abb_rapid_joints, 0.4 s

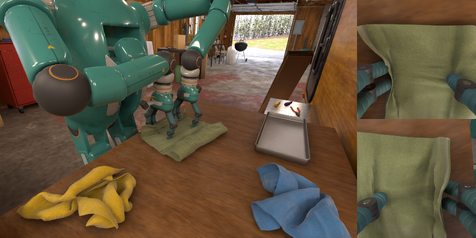R joints 64 32 -69 117 66 -96 -77, 291 -31 819, -7 0 -100, -98 17 7, 64, tips 0 -44 145, 12 37 146, -12 37 147. L joints 108 41 -121 121 -95 45 88, 317 100 818, -5 -1 -100, 98 -18 -5, 67, tips 0 45 145, 12 -40 146, -12 -38 146. Torso joints 482. Base. Camera 655 -511 1138, -47 78 -41, 85 53 3
T_ROB_R: MoveAbsJ [63.5,31.6,-68.9,117.2,66.2,-96.0,-76.6], vmax, fine, tool0;
T_ROB_R: g_MoveTo 64.5;
T_ROB_R: Set_thumb [0.0,-44.1,144.9];
T_ROB_R: Set_index [11.5,37.4,146.5];
T_ROB_R: Set_middle [-11.5,37.5,146.5];
T_ROB_L: MoveAbsJ [107.9,41.0,-120.7,120.6,-95.5,44.7,87.5], vmax, fine, tool0;
T_ROB_L: g_MoveTo 67.0;
T_ROB_L: Set_thumb [0.0,45.1,144.8];
T_ROB_L: Set_index [11.5,-40.0,146.1];
T_ROB_L: Set_middle [-11.5,-38.0,146.4];
Set_torso [481.7];
Set_base [0.0,0.0,0.0];

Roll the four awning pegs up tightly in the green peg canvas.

T_ROB_R: MoveAbsJ [63.3,31.4,-69.2,118.0,65.9,-96.2,-75.8], vmax, fine, tool0;
T_ROB_R: g_MoveTo 79.3;
T_ROB_R: Set_thumb [0.0,-52.4,144.9];
T_ROB_R: Set_index [11.5,45.0,146.5];
T_ROB_R: Set_middle [-11.5,45.0,146.5];
T_ROB_L: MoveAbsJ [107.9,40.9,-120.9,121.7,-97.0,44.8,89.4], vmax, fine, tool0;
T_ROB_L: g_MoveTo 79.2;
T_ROB_L: Set_thumb [0.0,52.7,144.7];
T_ROB_L: Set_index [11.5,-45.3,146.1];
T_ROB_L: Set_middle [-11.5,-45.0,146.4];
